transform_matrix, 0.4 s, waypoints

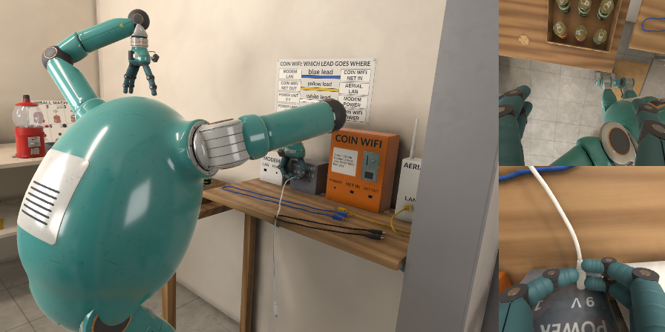R 607 -119 867, 9 3 -100, 10 99 4, 4, tips 0 -12 130, 12 8 131, -12 10 131. L 272 333 1168, 0 0 -100, 0 -100 0, 126, tips 0 75 145, 12 -74 147, -12 -74 147. Base. Camera -534 -771 1209, 78 59 -22, 61 -79 4
right matrix: -0.991 0.104 0.086 0.607 0.107 0.994 0.029 -0.119 -0.082 0.038 -0.996 0.867; gripper: 0.004; thumb: 0.000 -0.012 0.130; index: 0.012 0.008 0.131; middle: -0.012 0.010 0.131
left matrix: 1.000 0.000 0.003 0.272 0.000 -1.000 0.000 0.333 0.003 0.000 -1.000 1.168; gripper: 0.126; thumb: 0.000 0.075 0.145; index: 0.012 -0.074 0.147; middle: -0.012 -0.074 0.147
base: 0.000 0.000 0.000

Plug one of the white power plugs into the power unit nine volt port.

right matrix: -0.989 0.103 0.108 0.621 0.107 0.994 0.037 -0.122 -0.104 0.048 -0.993 0.867; gripper: 0.000; thumb: 0.000 0.013 0.108; index: 0.012 -0.013 0.115; middle: -0.012 -0.013 0.116
left matrix: 1.000 0.000 0.000 0.276 0.000 -1.000 0.000 0.333 0.000 0.000 -1.000 1.167
